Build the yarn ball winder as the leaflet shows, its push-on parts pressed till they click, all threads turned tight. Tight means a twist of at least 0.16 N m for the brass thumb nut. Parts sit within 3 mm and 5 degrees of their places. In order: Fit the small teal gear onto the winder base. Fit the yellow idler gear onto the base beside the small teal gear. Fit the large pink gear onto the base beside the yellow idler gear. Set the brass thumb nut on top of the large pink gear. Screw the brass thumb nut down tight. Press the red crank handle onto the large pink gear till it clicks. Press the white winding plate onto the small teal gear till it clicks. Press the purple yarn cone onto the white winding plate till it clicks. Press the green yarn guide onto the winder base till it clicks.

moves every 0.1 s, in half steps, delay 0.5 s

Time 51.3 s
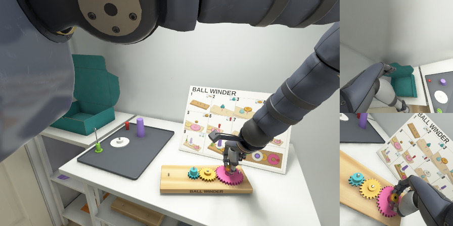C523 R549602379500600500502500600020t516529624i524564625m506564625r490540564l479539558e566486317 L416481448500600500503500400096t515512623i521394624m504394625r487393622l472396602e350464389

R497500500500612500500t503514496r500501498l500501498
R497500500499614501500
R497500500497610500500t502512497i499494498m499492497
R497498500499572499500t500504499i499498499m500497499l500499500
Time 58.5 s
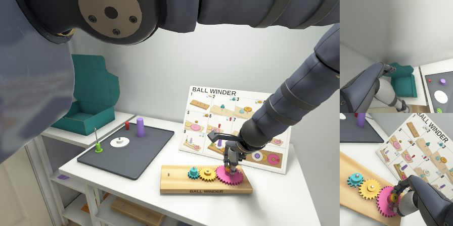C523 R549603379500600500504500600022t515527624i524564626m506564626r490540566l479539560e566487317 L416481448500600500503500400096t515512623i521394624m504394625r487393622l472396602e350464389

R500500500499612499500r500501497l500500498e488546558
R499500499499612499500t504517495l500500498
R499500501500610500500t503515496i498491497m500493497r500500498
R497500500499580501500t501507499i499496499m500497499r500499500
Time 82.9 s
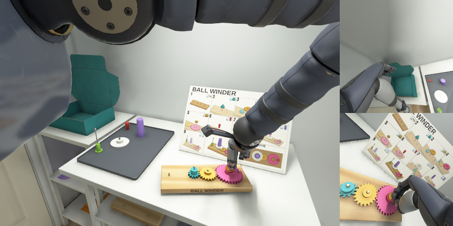C523 R550601379500600502528498596000t516539622i522551622m505548621r490541557l478541552e566487317 L415481447500600500503500400096t515512623i521394624m504394625r487393622l472396602e350464389

R501498501t501509497i501500500m500503501
R501492501t500502499i501504501m501506502r500500502l500499501
R501488504t499492502i501508502m501511503r500499504l501498505
R498490504497498500500t499486503i501510502m501512503r500498508l501497506
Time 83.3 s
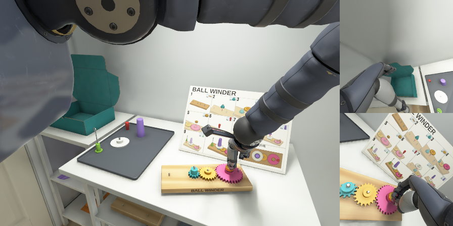C523 R550601379500600502528498596000t516542622i522552623m505548621r490542556l478542551e566486317 L416481448500600500503500400096t515512623i521394624m504394625r487393622l472396602e350464389

R497494506m500509502l501499506
R498496504499500501500i500504501r500499504
Rr500500502l500500502
Rr500500502
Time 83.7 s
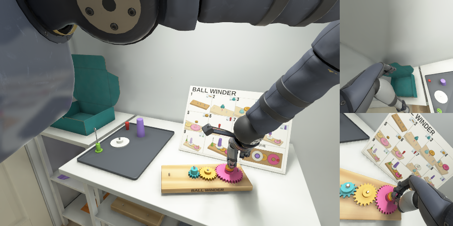C523 R550599380501600502527498596000t516542622i523557624m506555623r490542558l478541553e566485317 L416481448500600500503500400096t515512623i521394624m504394625r487393622l472396602e350464389

Rt500505500i500495500m500495500l500500501
hold
Rt500501500i500499500m500499500
Rt500505499i499497499m500498499r500500499l501500499
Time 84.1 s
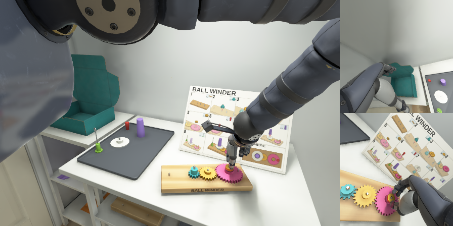C523 R550598381500600500527500596019t515530624i524564625m506564625r490540565l479539558e566485317 L416481448500600500503500400096t515512623i521394624m504394625r487393622l472396602e350464389

Rt500501500i500499500r501500500l501500500
Rt500505498i500496499m500496499r500500499l500500499
Rt501508498i500496499m500496499r500500497l500500498
Rt500499500i500500501m500500501r499500500l500500501
Ri500502501r500500501
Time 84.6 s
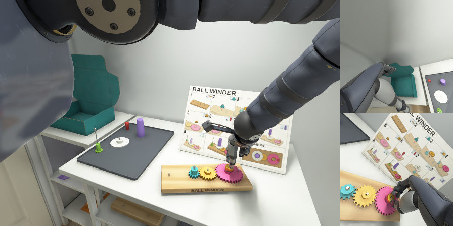C523 R550598380500600500527500596012t515534624i524560626m506560625r490540566l478539560e566485317 L416481448500600500503500400096t515512623i521394624m504394625r487393622l472396602e350464389

Rr500500502
hold
hold
R499504501
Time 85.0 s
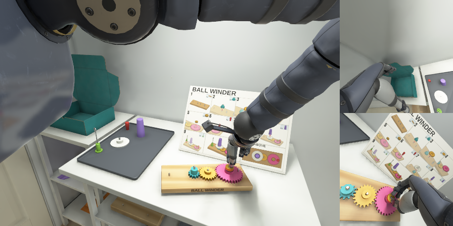C523 R550598380500600500527500596003t516539623i524557625m506557624r490540565l479539558e566485317 L416481448500600500503500400096t515512623i521394624m504394625r487393622l472396602e350464389

R500508503
R501512501
R500518500
R500522500
R499528496
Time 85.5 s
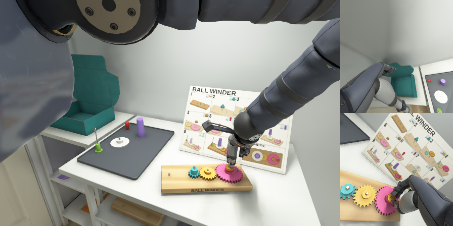C523 R550598380500600500527500596008t515536624i524559626m506558625r490540566l479539560e566485317 L416481448500600500503500400096t515512623i521394624m504394625r487393622l472396602e350464389

R499530496m500502501 L503502503
Rt500501500i501504501m500503501
Ri501504502
Rt500502500i501505502m501504501
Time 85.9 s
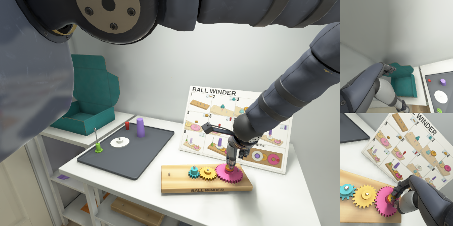C523 R550600381500600501527499596007t515535624i523557625m506557625r490540566l479539560e566486318 L416481448500600500503500400096t515512623i521394624m504394625r487393622l472396602e350464389

R500530494496504501500t501506499i500502501m500500501r500500499l500500499
R499534493496528501500t501513496i500498499m500496498r500500497l500500497
R498538491496552501500t502519493i499495498m499492497l501500497
R499538490494564503500t504518494i499496499m500493498r500500497
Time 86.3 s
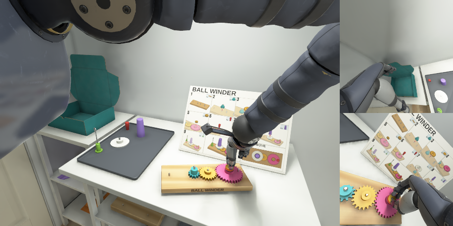C523 R550600382501600502527498596008t515534624i523556624m506556624r490540566l479539560e566487318 L415481447500600500502500400096t515512623i521394624m504394625r487393622l472396602e350464389

R502536493494568503500m500497499r500500497l501501497
R502536493494568503500t507515495
R502534490494568503500t509512497i499499501m500502501r500500497l500500498
R502534490494568503500t510507499i500502502m500503502r500501497l500500498
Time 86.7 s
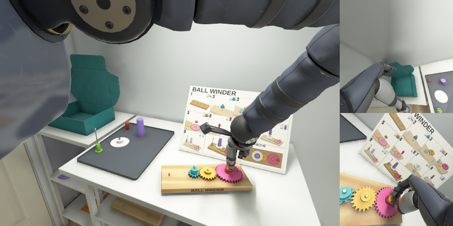C523 R550601382501600503536497593007t513534624i523556624m506557624r490540565l478539559e566488319 L415481447500600500503500400096t515512623i521394624m504394625r487393622l472396602e350464389

R500532492496568504500t511504500i500505502m500504502l500500498
R498532491496570504500t511501501i501507503m500504502r500501498l500501498
R496530493496570504500t512499502m500504503r500502499l500501499e483544540
R495530494497568503500t512500502m500503503r500501501l500501501e481540542
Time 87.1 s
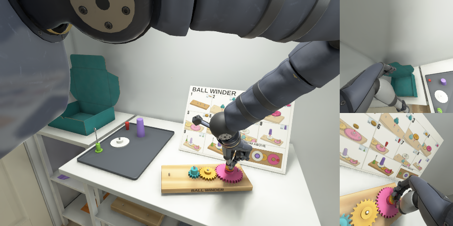C523 R549601382501600502580498560000t505538622i523553622m506551622r490540561l479540555e565496324 L414481447500600500503500400096t515512623i521394624m504394625r487393622l472396602e350464389

R494528497497564503500t512503500i501506503m500500502r500501501l500500501
R492528497498540504500t512502501r499501499l500500499
R492528497t513501502i501508504m500500503
hold
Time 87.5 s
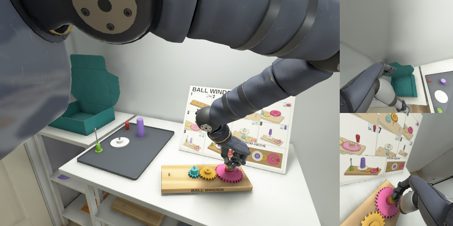C523 R550601381501600501598498520000t503540621i522550621m506553621r490541558l479540553e563502328 L415481447500600500503500400096t515512623i521394624m504394625r487393622l472396602e350464389

R492528497498502504500t513500501
Rt513499502m500501503l501500501
Rt513497502i502509504r500499501
R490526498t513496502i502510504m500502503r500499503l501499502
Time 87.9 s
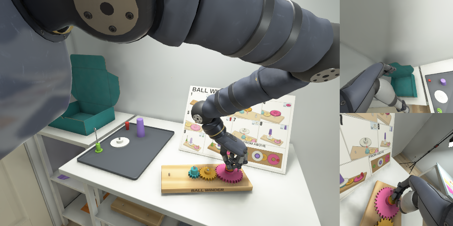C523 R550601381502600500597498477000t502541621i522548620m506555621r490543558l478541552e561506334 L415481448500600500502500400096t515512623i521394624m504394625r487393622l472396602e350464389

R492518500498496504500r500499503l501499503
R492506500498492504500r500499503
R494496500500492503500t510500501r500499503l500500502
R497488500501492501500t505504500i501504502m499498501r500499501
